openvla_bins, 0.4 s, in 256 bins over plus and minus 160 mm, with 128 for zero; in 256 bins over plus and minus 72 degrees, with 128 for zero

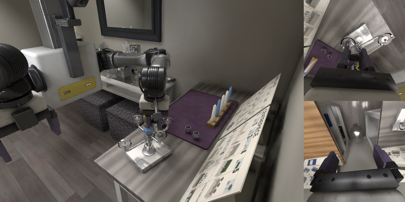R -276 90 389, 2 87 48, 62 -39 68, 94. L 10 80 610, 2 88 48, -99 -3 10, 29. Base. Camera 593, -2 -88 -48

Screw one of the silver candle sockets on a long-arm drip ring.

128 128 128 128 128 128 255 58 144 140 128 107 117 0 128 128 128
